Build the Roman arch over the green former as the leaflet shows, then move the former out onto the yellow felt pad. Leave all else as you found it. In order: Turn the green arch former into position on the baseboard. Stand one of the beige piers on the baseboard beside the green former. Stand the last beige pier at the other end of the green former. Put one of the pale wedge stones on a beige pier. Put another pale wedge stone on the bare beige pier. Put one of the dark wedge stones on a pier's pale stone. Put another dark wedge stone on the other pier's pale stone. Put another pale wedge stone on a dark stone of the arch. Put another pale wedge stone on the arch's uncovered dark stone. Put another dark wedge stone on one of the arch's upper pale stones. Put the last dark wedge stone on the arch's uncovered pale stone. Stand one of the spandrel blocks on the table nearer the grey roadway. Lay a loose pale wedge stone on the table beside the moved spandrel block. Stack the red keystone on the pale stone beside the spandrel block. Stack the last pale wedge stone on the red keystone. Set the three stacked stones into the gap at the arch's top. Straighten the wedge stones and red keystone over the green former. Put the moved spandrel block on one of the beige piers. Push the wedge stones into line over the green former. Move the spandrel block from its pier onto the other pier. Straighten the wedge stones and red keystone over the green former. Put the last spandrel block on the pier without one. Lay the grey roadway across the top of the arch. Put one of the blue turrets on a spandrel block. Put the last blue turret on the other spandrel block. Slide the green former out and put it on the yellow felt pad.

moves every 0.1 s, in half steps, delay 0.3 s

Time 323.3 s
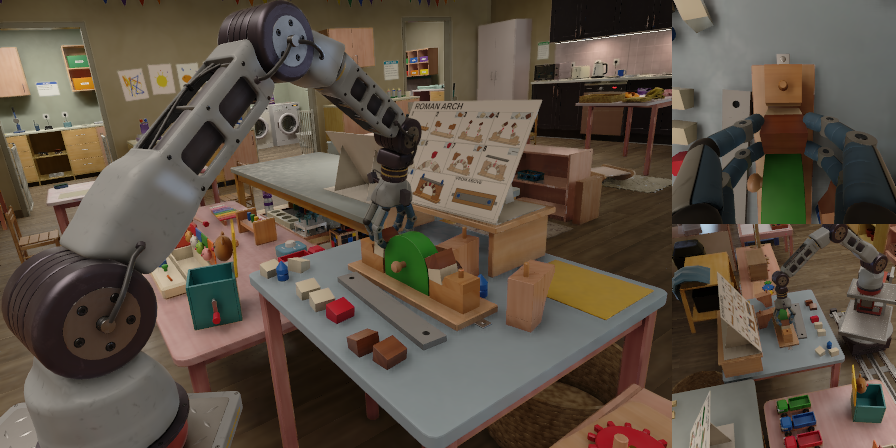C518 R526587498490598518585499552042t518471646i518529646m482529646r482471646e477483423

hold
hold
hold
Rt500506499i500490498m500490498r500510498
Rt500501500i500499500m500499500r500501500
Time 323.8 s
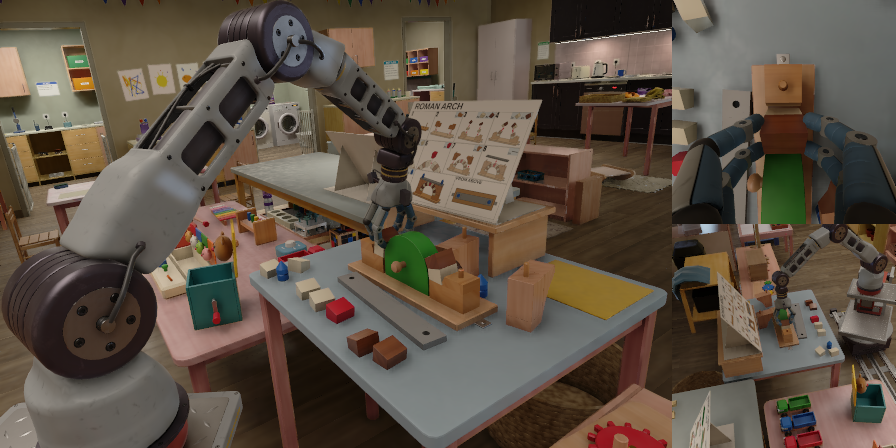C518 R526587498490598518585499552042t518471646i518529646m482529646r482471646e477483423

Rt500499500i500501500m500501500r500499500
R500502500
Rt500499500i500501500m500501500r500499500
Rt500499500
R500500500t500495500i500505500m500505500r500495500
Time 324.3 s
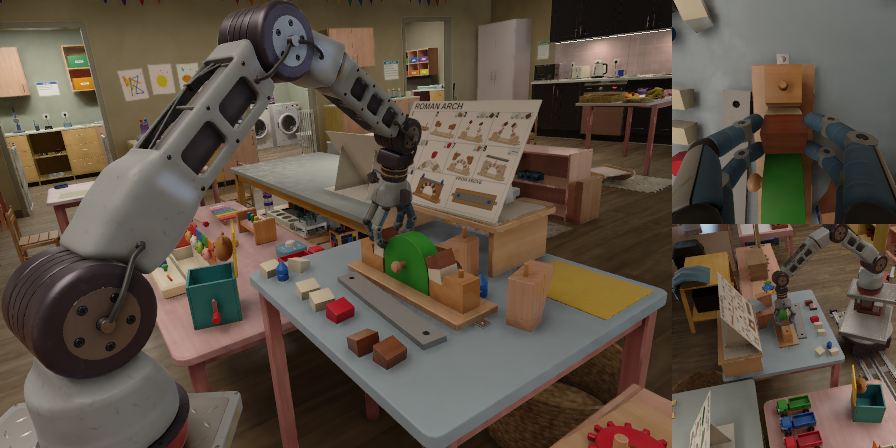C518 R526587498490598518585499552046t518469646i518531647m482531646r482469646e477483423

R500496500t500492500i500508500m500508500r500492500
R498476499498500499500t500489500i500511500m500511500r500489500
R493454502t500489500i500511500m500512500r500489500
R472434508495498496500t500489500i500512500m500512500r500488500
R447432517492496493500t500492500m500509500
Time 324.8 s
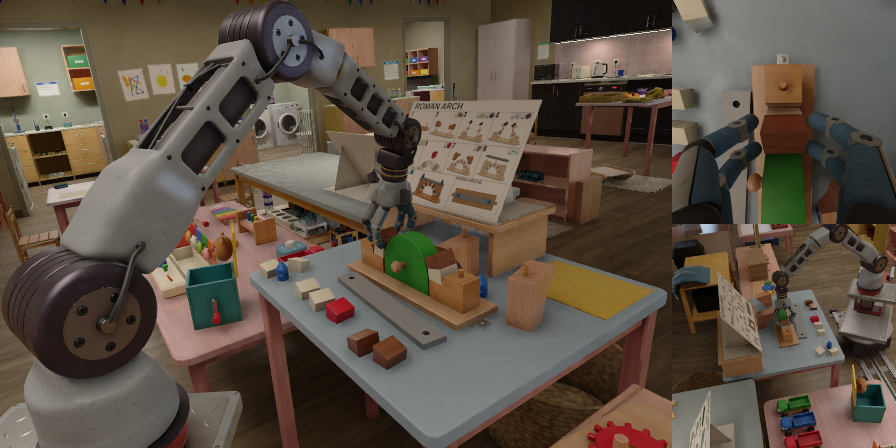C518 R525586497490598518585499552062t518461646i518539647m482538647r482461647e476482422

R417454527490494491500
R399488530490496493500
R392514532490496493500
R392528532490496493500
R392536532490494493500
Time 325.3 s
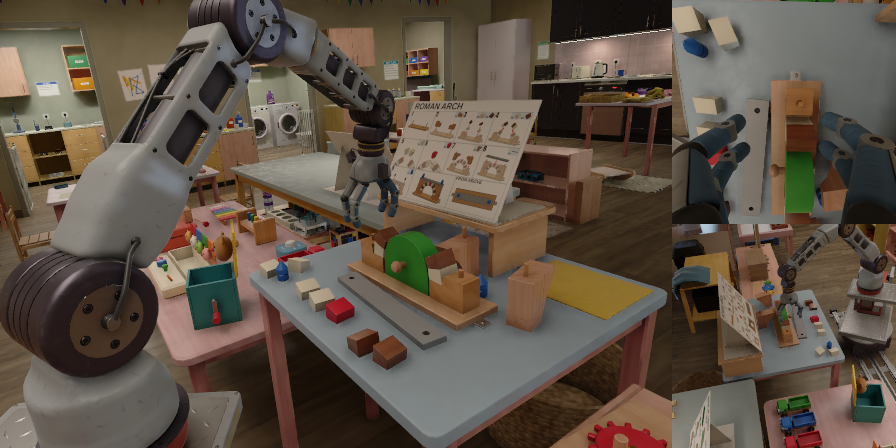C518 R507574503496599510584498555085t518450646i518550647m482550647r482450647e464475423

R395538531490494493500
R395538531489496495500
R395538531489496495500
R395538531490496493500
R395538531490494493500
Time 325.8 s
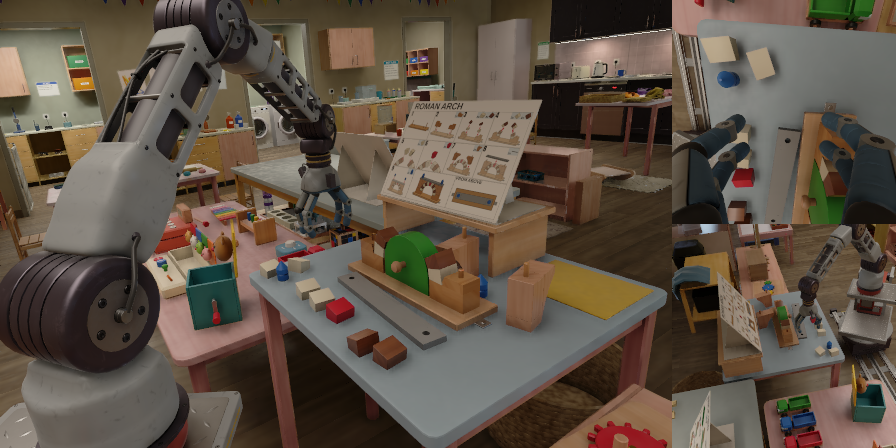C518 R482582509501600502581498558085t518450646i518550647m482550647r482450647e451475431

R399538530489496495500
R406536528489496495500
R419532526491496495500
R433530520493496496500
R460528513
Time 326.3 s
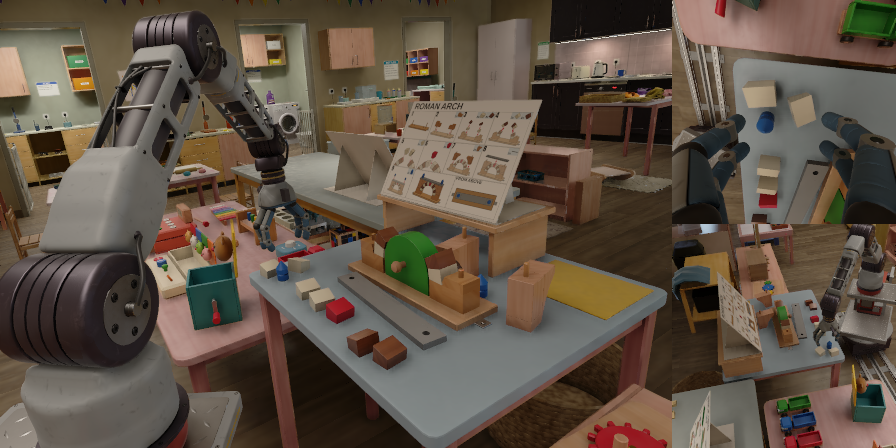C518 R456592517507599492579499562085t518450646i518550647m482550647r482450647e438482441

R480526504
R496518501500500500500
R496508501
hold
R500500500
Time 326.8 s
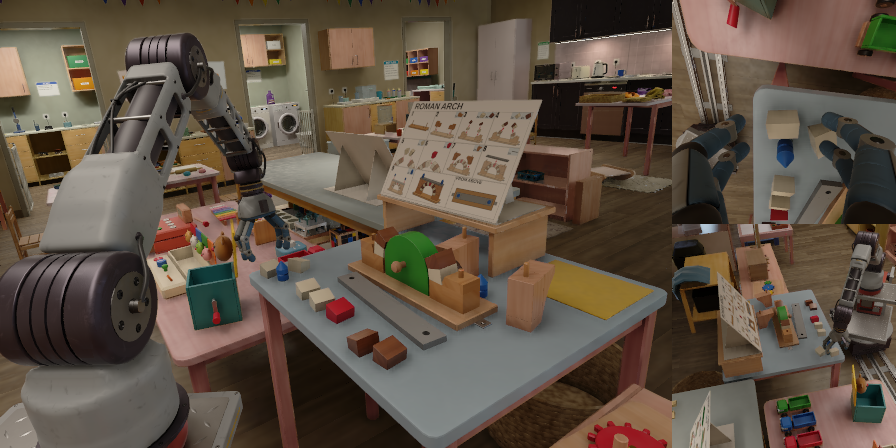C518 R446599519510599489578499563085t518450646i518550647m482550647r482450647e432487446

hold
hold
hold
hold
hold
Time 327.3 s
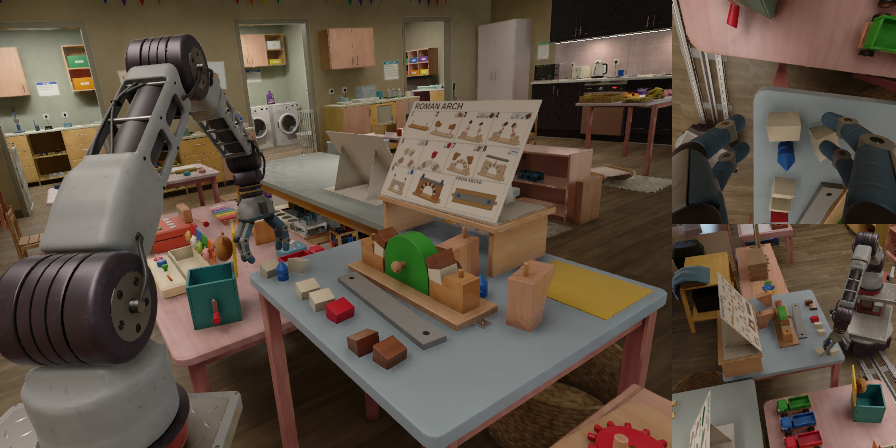C518 R446599519510599489578499563085t518450646i518550647m482550647r482450647e432487446

hold
hold
hold
hold
hold
